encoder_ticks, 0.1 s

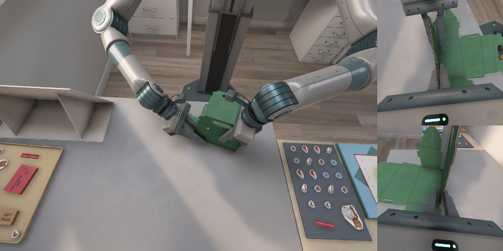R joints 48 32 -68 84 -87 45 -52, 640 -24 24, 12 76 -64, 99 -15 0, 22. L joints 69 24 -81 83 81 -77 -43, 652 46 81, -4 -26 -96, -99 16 0, 1. Torso joints 768. Base. Camera 947 -45 644, -49 -6 -87, -20 98 4
2592,2417,1276,3009,1053,2565,1462,22,2837,2315,1129,2987,2971,1176,1564,1,768,0,0,2048

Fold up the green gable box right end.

2582,2476,1296,3045,1089,2582,1431,22,2837,2315,1129,2987,2972,1176,1564,0,768,0,0,2048
